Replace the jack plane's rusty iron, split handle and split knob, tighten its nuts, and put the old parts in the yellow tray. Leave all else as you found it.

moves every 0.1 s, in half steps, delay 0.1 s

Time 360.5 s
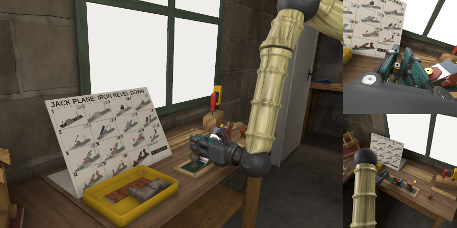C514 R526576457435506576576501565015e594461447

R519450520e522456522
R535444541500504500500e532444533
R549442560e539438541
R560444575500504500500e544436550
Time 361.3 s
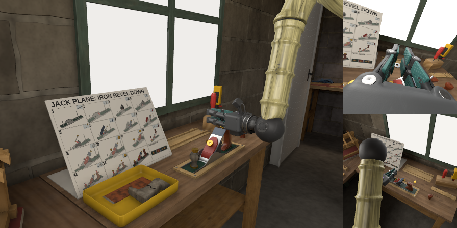C514 R544555479438506578578500562015e609438463

R572478584e540472551
R559490569502506500500e529482542
R546500554e517494533
R531506537
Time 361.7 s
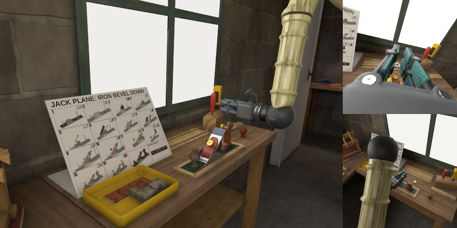C514 R560550498440505580580500560015e618432476

R520510522500502500500
R511514513
R507518509500502500500
R504512504
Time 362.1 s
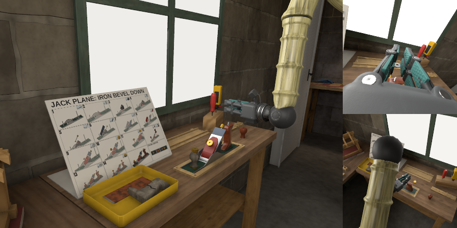C514 R564552503441505581581500559015e618433478

hold
hold
hold
R502510500
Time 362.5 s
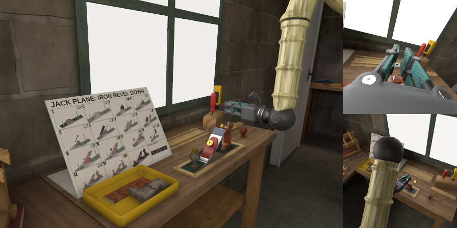C514 R565554504442505581581500558015e617434478

R504524502
R504534502e479532510
R504536502500500502500e479536512
R504530502e483528507
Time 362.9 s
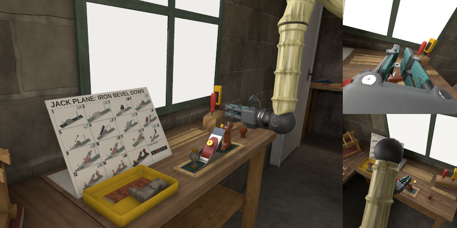C514 R565558504442505581581500558015e615438479

R502520500e490518503
R500508498e494508502
hold
hold
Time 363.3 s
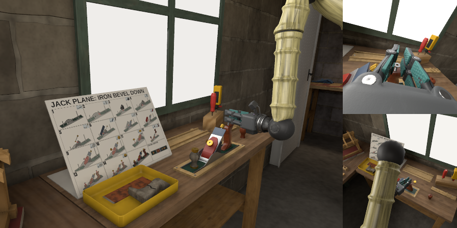C514 R566563505442504581581501558015e612443480

hold
R502500500
R502502500
R500504500
R500506500
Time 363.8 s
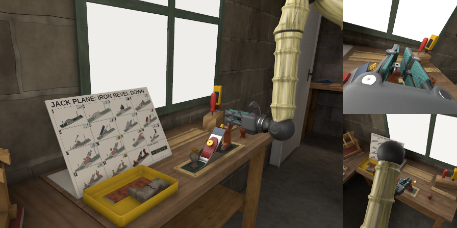C514 R566563505442504581581501558015e612443480

R500506498
R500506498
hold
hold
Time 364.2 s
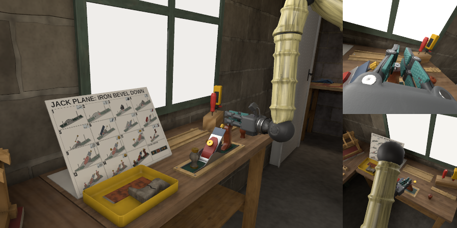C514 R566565505442504581581501558015e611445480

hold
R500504498e495500490
R500508498e488502475
R500510498e484504469
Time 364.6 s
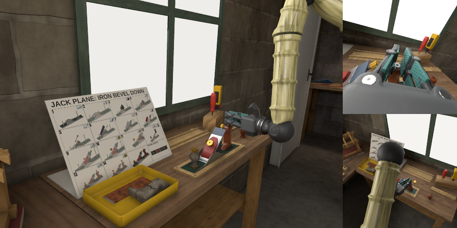C514 R566565505442504581581501558015e610445479

R502510498e486502469
Re492500479
R500502498498500500510
R502500498500500500508
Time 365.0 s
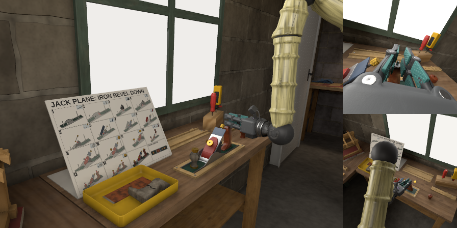C514 R566567505442504581581501558015e607446473

hold
R500498500
hold
hold
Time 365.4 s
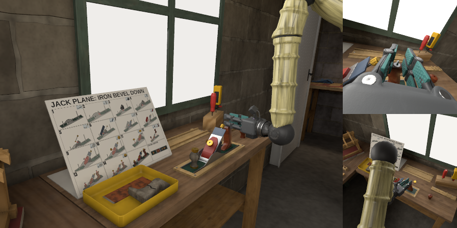C514 R566567505441504581581501559023e607446473

hold
R502490496
R503476492498500498520
R501460486492500493500e536448505
